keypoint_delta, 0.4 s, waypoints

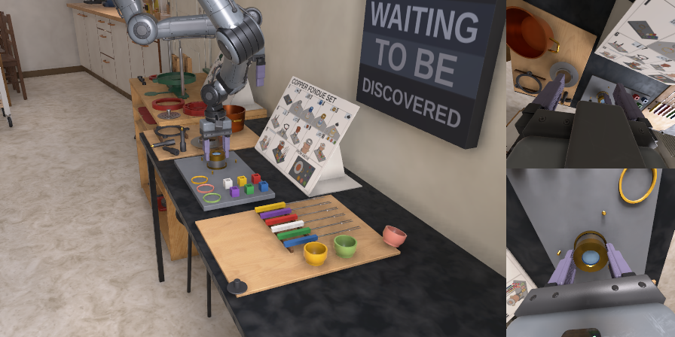R -118 576 1386, 0 100 0, -93 0 -38, 56. L -3 372 1591, 0 100 0, 56 0 -83, 94. Base. Camera 633, 0 41 91, 100 -1 0

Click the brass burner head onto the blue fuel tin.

R500504500513499505487499495 L500500500 B500500500
